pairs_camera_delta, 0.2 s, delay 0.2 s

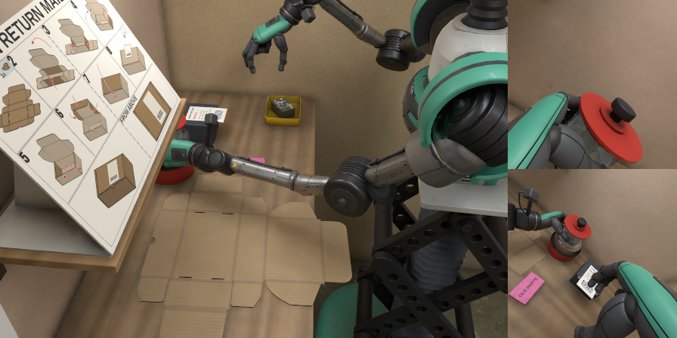R 34 -271 1278, 0 78 62, -100 5 -6, 60, tips 15 9 125, 24 84 126, 6 84 125, -10 40 66, -21 39 60. L -233 -93 1265, -32 -40 86, 95 -14 28, 83, tips 13 3 124, 20 -96 126, 3 -95 126, -14 -94 122, -27 -93 108. Base. Camera 839, 0 -78 -62

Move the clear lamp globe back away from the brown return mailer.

R: position x=+1 y=+0 z=-1 rotation rx=+0.0 ry=+0.0 rz=+0.1 grip=-1 thumb thumb_x=+0 thumb_y=+0 thumb_z=+0 index index_x=+0 index_y=+0 index_z=+0 middle middle_x=+0 middle_y=+0 middle_z=+0 ring ring_x=+0 ring_y=+0 ring_z=-1 little little_x=+0 little_y=+0 little_z=+0 | L: position x=+1 y=+3 z=+3 rotation rx=-0.1 ry=+0.0 rz=-0.1 grip=-15 thumb thumb_x=+7 thumb_y=-33 thumb_z=+0 index index_x=+1 index_y=+15 index_z=+1 middle middle_x=+0 middle_y=+9 middle_z=+0 ring ring_x=+1 ring_y=+5 ring_z=+0 little little_x=-2 little_y=+0 little_z=+0 | base forward=+0 left=+0 turn_left=+0.0
